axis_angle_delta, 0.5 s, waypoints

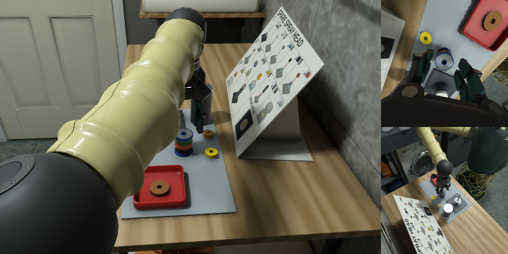R 693 124 90, 0 1 -100, -98 -19 0, 59. Camera 644 -502 540, 8 80 -59, 100 -9 2

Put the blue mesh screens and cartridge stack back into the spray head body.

position: 0.1 0.1 -6.5
